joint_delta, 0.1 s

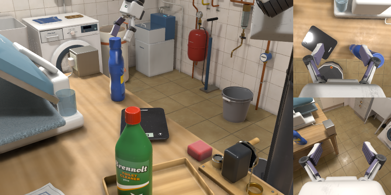R joints 162 16 125 132 -25 15, 606 -227 448, 80 38 -46, 44 -90 2, 96. L joints 144 12 107 -70 -33 -77, 595 404 299, 30 41 -86, 80 -60 -2, 86. Torso joints 788. Camera 159 1383 589, 29 -85 -45, -95 -32 0

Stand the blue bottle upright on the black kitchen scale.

R500502500497500501500 L480426476594562411500
